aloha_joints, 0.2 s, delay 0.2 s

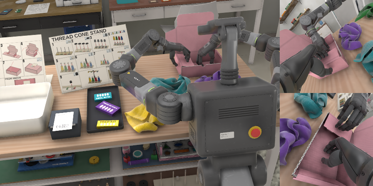R joints 115 23 -92 62 119 -76 -49, 634 -85 20, -5 -13 -99, 7 99 -13, 23, tips 15 28 125, 21 66 125, 4 66 125, -13 66 122, -27 68 109. L joints 109 34 -83 72 133 -63 -56, 621 60 69, 1 -32 -95, -6 95 -32, 48, tips 15 -16 124, 21 -78 125, 4 -80 125, -12 -79 122, -28 -81 109. Torso joints 104. Base. Camera -812 390 856, 83 -5 -56, -10 -99 -5
[1.909, 0.590, -1.442, 1.249, 2.321, -1.106, -0.982, 0.50, 0.015, -0.016, 0.124, 0.021, -0.078, 0.125, 0.004, -0.080, 0.125, -0.012, -0.079, 0.122, -0.028, -0.081, 0.109, 2.005, 0.409, -1.612, 1.076, 2.080, -1.321, -0.852, 0.24, 0.015, 0.028, 0.125, 0.021, 0.066, 0.125, 0.004, 0.066, 0.125, -0.013, 0.066, 0.122, -0.027, 0.068, 0.109, 0.104, 0.000, 0.000, 0.000]

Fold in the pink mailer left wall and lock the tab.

[1.945, 0.535, -1.492, 1.214, 2.258, -1.152, -0.946, 0.49, 0.015, -0.016, 0.124, 0.021, -0.078, 0.125, 0.004, -0.077, 0.126, -0.012, -0.078, 0.122, -0.028, -0.080, 0.109, 2.000, 0.406, -1.618, 1.072, 2.075, -1.322, -0.852, 0.29, 0.015, 0.028, 0.125, 0.021, 0.072, 0.125, 0.003, 0.070, 0.127, -0.013, 0.066, 0.122, -0.027, 0.067, 0.109, 0.103, 0.000, 0.000, 0.000]
